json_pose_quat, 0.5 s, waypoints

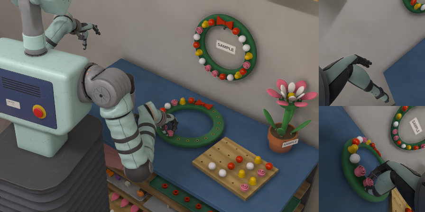R 400 -291 734, 7 -13 -99, 93 -34 11, 19, tips 9 24 103, 17 55 105, 5 56 106. L 571 147 970, 25 -5 -97, -95 16 -26, 81, tips 13 10 103, 18 -89 104, 3 -90 105. Base. Camera -930 -814 2021, 72 31 -63, 39 -92 0
{"right": {"position": [0.400, -0.291, 0.734], "rotation": [0.071, 0.818, 0.571, -0.008], "gripper": 0.019, "thumb": [0.009, 0.024, 0.103], "index": [0.017, 0.055, 0.105], "middle": [0.005, 0.056, 0.106]}, "left": {"position": [0.571, 0.147, 0.970], "rotation": [0.083, -0.639, 0.758, -0.101], "gripper": 0.081, "thumb": [0.013, 0.010, 0.103], "index": [0.018, -0.089, 0.104], "middle": [0.003, -0.090, 0.105]}, "base": [0.000, 0.000, 0.000]}

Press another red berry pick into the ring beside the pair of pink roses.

{"right": {"position": [0.385, -0.347, 0.773], "rotation": [0.070, 0.864, 0.499, -0.012], "gripper": 0.051, "thumb": [0.012, 0.007, 0.104], "index": [0.020, 0.072, 0.105], "middle": [0.005, 0.071, 0.105]}, "left": {"position": [0.570, 0.147, 0.970]}}
